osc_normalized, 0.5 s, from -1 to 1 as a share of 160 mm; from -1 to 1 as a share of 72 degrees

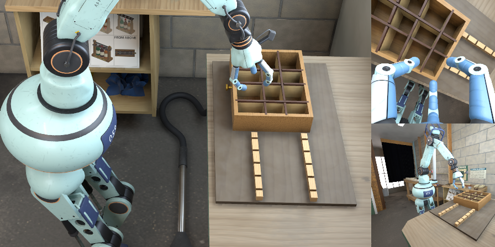R 484 152 978, 30 9 -95, 13 -99 -5, 59, tips 0 -38 146, 32 19 146, -32 19 146. Base. Camera 463 -1211 2189, -9 69 -72, 99 15 2

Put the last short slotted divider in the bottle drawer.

[-0.080, -0.022, 0.003, 0.006, -0.006, 0.001, 0.16, 0.000, 0.000, 0.000, 0.000, 0.000, 0.000, 0.000, 0.000, 0.000, 0.000, 0.000, 0.000]
